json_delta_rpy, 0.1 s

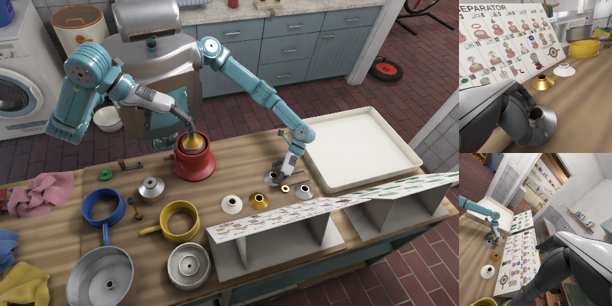R 558 -121 1274, 11 13 -99, 64 75 17, 96, tips 15 -12 123, 21 106 124, 4 106 125. L 609 260 830, -28 -41 -87, -83 56 0, 19, tips 17 -22 106, 17 -68 108, 6 -44 74. Base. Camera 1018 -246 1767, -51 35 -79, 52 85 4

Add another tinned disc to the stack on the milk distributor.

{"left": {"grip": 0.03, "index": {"index_x": 0.2, "index_y": 1.2, "index_z": 0.1}}}
